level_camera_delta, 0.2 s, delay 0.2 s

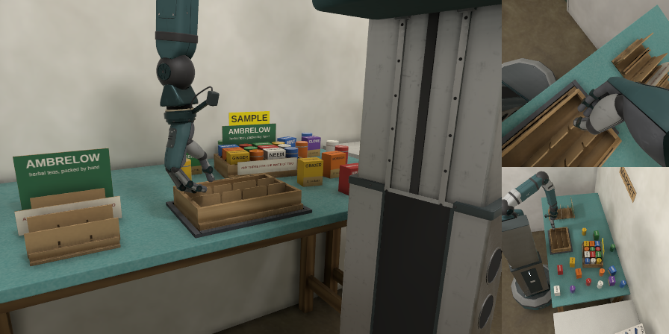R -101 227 755, 53 78 33, -61 62 -49, 13, tips 15 33 125, 21 61 125, 5 60 125. Base. Camera 322, 0 25 97, 100 0 0

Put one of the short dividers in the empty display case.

R478501469509563530499t500501500i500500500m500500500
